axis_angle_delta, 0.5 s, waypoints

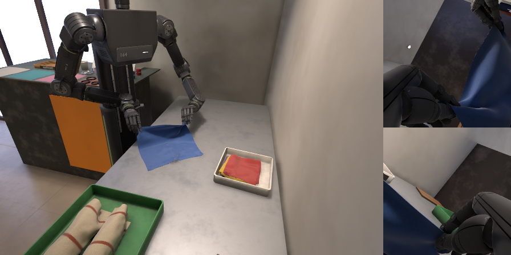R 257 -103 883, 59 -15 -79, 74 -30 61, 0, tips 13 38 105, 19 45 106, 2 38 105, -10 38 102, -23 39 91. L 358 108 885, 53 -59 -61, 0 72 -70, 0, tips 12 -43 104, 21 -45 107, 1 -41 106, -10 -38 102, -23 -39 92. Base. Camera 1053 -570 1383, -61 63 -48, 71 70 3

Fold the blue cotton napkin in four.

right position: 5.0 -2.8 0.3; rotation: 0.23 0.96 -0.13 12.6; thumb: 0.3 2.7 -1.3; index: -0.3 -1.9 -0.9; middle: 0.2 -0.6 -0.4; ring: 0.0 0.0 0.0
left position: 3.8 -1.8 0.2; rotation: 0.53 0.74 -0.41 8.7; thumb: 0.4 -2.2 -1.2; index: -0.5 1.8 -0.8; middle: 0.3 0.9 -0.5
base: 0.0 0.0 0.0
